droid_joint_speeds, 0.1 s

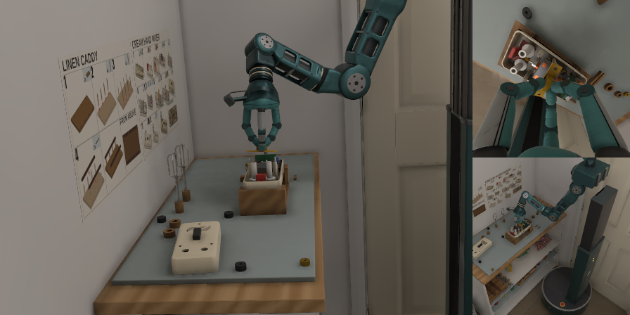R joints -19 20 102 39 -104 119, 456 196 162, 5 0 -100, 7 -100 0, 8, tips 0 -20 153, 8 4 149, -7 4 149. Torso joints 838. Base. Camera 333 1718 527, 12 -96 -25, -99 -10 -8

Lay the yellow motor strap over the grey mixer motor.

[0.00, -0.03, -0.12, -0.04, 0.14, 0.13, 1.00, 0.000, 0.000, 0.000, 0.000, 0.000, 0.000, 0.000, 0.000, 0.000, 0.000, 0.000, 0.000, 0.00]
